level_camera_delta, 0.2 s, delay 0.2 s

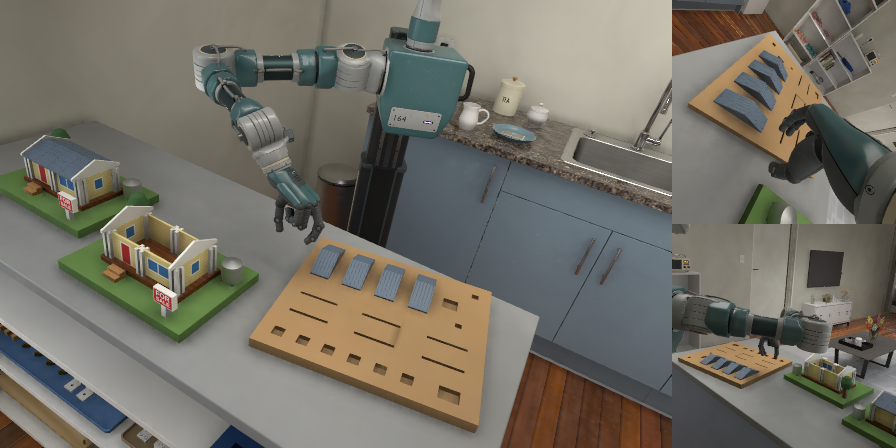R -2 558 847, -5 99 -13, 93 0 -36, 52, tips 14 13 124, 23 80 126, 6 81 126, -10 41 66, -21 39 60. Base. Camera 1538, 8 53 85, 99 -15 0

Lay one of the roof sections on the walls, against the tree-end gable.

R577525538493496502499t500500500i500500500m500500500r500500500l501500500 B500500500
